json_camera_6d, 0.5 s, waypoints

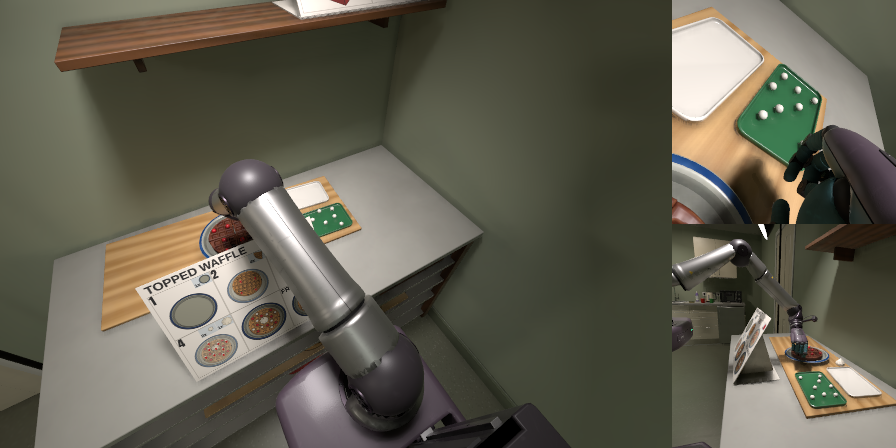R -211 25 948, -1 64 76, 91 -31 27, 9, tips 18 30 106, 17 65 108, 6 43 74, -10 40 66, -22 39 59. Base. Camera 808, 0 -65 -76
{"arm": {"position": [-0.211, 0.025, 0.948], "rotation": [-0.409, -0.699, 0.586, 0.912, -0.310, 0.267], "gripper": 0.009, "thumb": [0.018, 0.030, 0.106], "index": [0.017, 0.065, 0.108], "middle": [0.006, 0.043, 0.074], "ring": [-0.010, 0.040, 0.066], "little": [-0.022, 0.039, 0.059]}, "base": [0.000, 0.000, 0.000]}

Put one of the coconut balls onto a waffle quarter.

{"arm": {"position": [-0.102, 0.025, 0.966], "rotation": [-0.213, -0.749, 0.627, 0.977, -0.160, 0.141], "gripper": 0.009, "thumb": [0.017, 0.030, 0.106], "index": [0.017, 0.064, 0.108], "middle": [0.006, 0.043, 0.074], "ring": [-0.010, 0.040, 0.066], "little": [-0.021, 0.039, 0.060]}, "base": [0.000, 0.000, 0.000]}
